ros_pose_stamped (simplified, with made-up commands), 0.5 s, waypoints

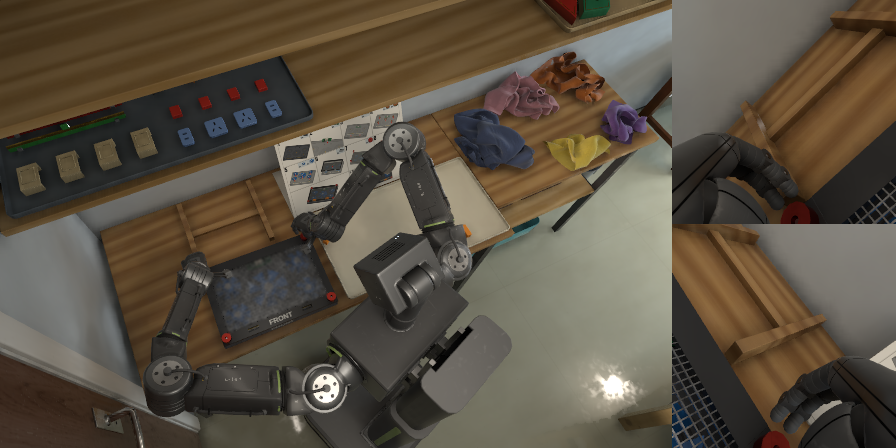R 455 -87 54, -2 0 -100, 100 -3 -2, 35, tips 13 16 105, 20 63 106, 5 64 106, -9 34 53, -18 33 47. L 567 199 55, 0 0 -100, -92 38 0, 34, tips 13 -16 104, 20 -63 106, 5 -63 106, -9 -33 51, -18 -34 47. Base. Camera -42 341 1362, 31 -36 -88, -70 -71 4
right_pose: {position: {x: 0.4550, y: -0.0871, z: 0.0543}, orientation: {x: -0.718, y: -0.696, z: 0.007, w: 0.005}}
right_gripper: {position: 0.0352}
right_thumb: {thumb_x: 0.0129, thumb_y: 0.0156, thumb_z: 0.1046}
right_index: {index_x: 0.0197, index_y: 0.0630, index_z: 0.1058}
right_middle: {middle_x: 0.0053, middle_y: 0.0637, middle_z: 0.1059}
right_ring: {ring_x: -0.0086, ring_y: 0.0340, ring_z: 0.0526}
right_little: {little_x: -0.0180, little_y: 0.0328, little_z: 0.0471}
left_pose: {position: {x: 0.5668, y: 0.1992, z: 0.0550}, orientation: {x: 0.557, y: -0.831, z: 0.001, w: 0.000}}
left_gripper: {position: 0.0343}
left_thumb: {thumb_x: 0.0129, thumb_y: -0.0164, thumb_z: 0.1043}
left_index: {index_x: 0.0205, index_y: -0.0630, index_z: 0.1056}
left_middle: {middle_x: 0.0049, middle_y: -0.0635, middle_z: 0.1058}
left_ring: {ring_x: -0.0087, ring_y: -0.0334, ring_z: 0.0513}
left_little: {little_x: -0.0182, little_y: -0.0337, little_z: 0.0466}
base: {forward: 0.0000, left: 0.0000, turn_left: 0.000}

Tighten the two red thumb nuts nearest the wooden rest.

right_pose: {position: {x: 0.4547, y: -0.0902, z: 0.0542}, orientation: {x: -0.291, y: -0.957, z: 0.002, w: 0.001}}
right_gripper: {position: 0.0359}
right_thumb: {thumb_x: 0.0130, thumb_y: 0.0151, thumb_z: 0.1046}
right_index: {index_x: 0.0197, index_y: 0.0632, index_z: 0.1058}
right_middle: {middle_x: 0.0053, middle_y: 0.0628, middle_z: 0.1059}
right_ring: {ring_x: -0.0086, ring_y: 0.0342, ring_z: 0.0545}
right_little: {little_x: -0.0172, little_y: 0.0327, little_z: 0.0494}
left_pose: {position: {x: 0.5664, y: 0.1990, z: 0.0548}, orientation: {x: 0.487, y: -0.873, z: 0.000, w: 0.000}}
left_gripper: {position: 0.0350}
left_thumb: {thumb_x: 0.0130, thumb_y: -0.0159, thumb_z: 0.1043}
left_index: {index_x: 0.0204, index_y: -0.0632, index_z: 0.1056}
left_middle: {middle_x: 0.0049, middle_y: -0.0637, middle_z: 0.1058}
left_ring: {ring_x: -0.0087, ring_y: -0.0335, ring_z: 0.0541}
left_little: {little_x: -0.0184, little_y: -0.0339, little_z: 0.0482}
